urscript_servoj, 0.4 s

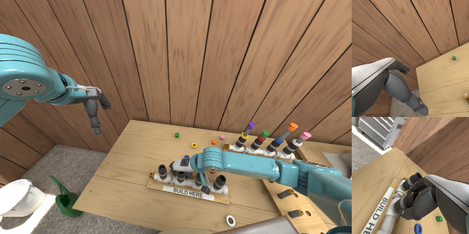R joints 35 43 -70 121 36 -54 13, 334 -75 126, 0 0 -100, 51 86 0, 44, tips 15 17 125, 21 77 126, 4 77 126. L joints 79 41 -51 127 59 -110 67, 441 172 439, 0 0 -100, -100 0 0, 96, tips 15 12 123, 21 -106 124, 4 -106 125. Torso joints 399. Base. Camera 122 -15 701, 72 -13 -68, -17 -98 0
servoj([0.6155, 0.7487, -1.2141, 2.1069, 0.6231, -0.9477, 0.2287]) # right
rq_move(137) # right
set_thumb([0.015, 0.017, 0.125]) # right
set_index([0.021, 0.077, 0.126]) # right
set_middle([0.004, 0.077, 0.126]) # right
servoj([1.3760, 0.7225, -0.8977, 2.2094, 1.0280, -1.9120, 1.1635]) # left
rq_move(0) # left
set_thumb([0.015, 0.012, 0.123]) # left
set_index([0.021, -0.106, 0.124]) # left
set_middle([0.004, -0.106, 0.125]) # left
set_torso([0.399])
set_base([0.000, 0.000, 0.0000])

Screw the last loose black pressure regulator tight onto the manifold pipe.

servoj([0.9262, 0.7002, -1.4081, 1.8400, 1.4298, -0.9348, -0.8246]) # right
rq_move(135) # right
set_thumb([0.015, 0.016, 0.125]) # right
set_index([0.021, 0.076, 0.125]) # right
set_base([0.000, 0.000, -0.0003])
